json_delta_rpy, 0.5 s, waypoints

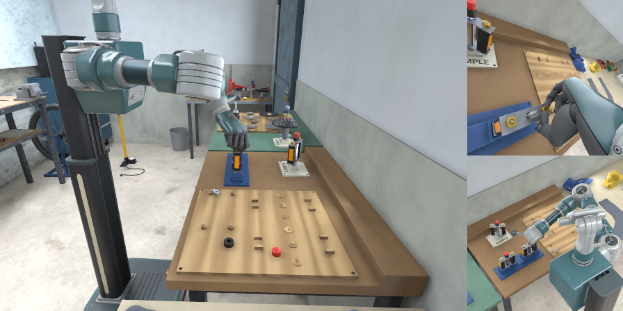R 453 -27 105, 0 -1 -100, 74 -67 1, 1, tips 18 35 106, 19 58 108, 7 45 63, -10 41 57, -22 41 52. Base. Camera 498 -869 440, -6 92 -38, 100 7 1

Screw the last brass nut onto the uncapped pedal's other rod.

{"arm": {"position": {"x": 2.6, "y": -0.9, "z": 0.0}, "rotation": {"roll": 0.4, "pitch": 0.5, "yaw": 52.2}, "grip": 0.07, "thumb": {"thumb_x": 0.2, "thumb_y": -4.5, "thumb_z": 1.2}, "index": {"index_x": -0.5, "index_y": 3.6, "index_z": -0.7}, "middle": {"middle_x": 0.0, "middle_y": -1.1, "middle_z": 0.9}, "ring": {"ring_x": 0.9, "ring_y": -1.0, "ring_z": 1.2}, "little": {"little_x": 0.7, "little_y": -0.8, "little_z": 0.5}}, "base": {"forward": 0.2, "left": 0.1, "turn_left": 0.0}}
